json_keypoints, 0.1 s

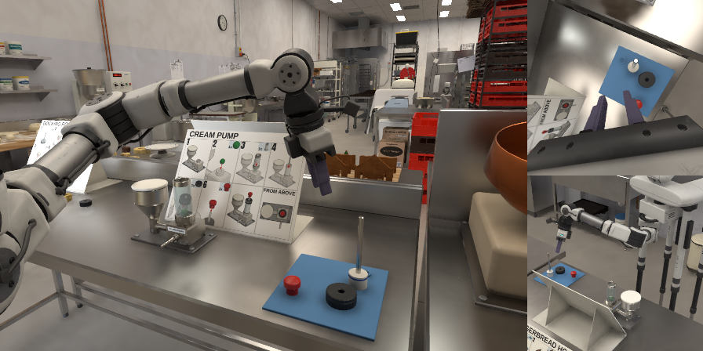R 764 -154 211, 28 -10 -95, -60 -79 -10, 30. Camera 219 -473 405, 73 63 -27, 65 -76 -3
{"arm": {"points": [730.0, -141.6, 325.4, 778.9, -133.9, 213.3, 749.0, -173.2, 208.6]}}

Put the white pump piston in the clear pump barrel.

{"arm": {"points": [735.8, -187.2, 313.4, 783.5, -180.1, 200.7, 760.2, -223.8, 199.0]}}
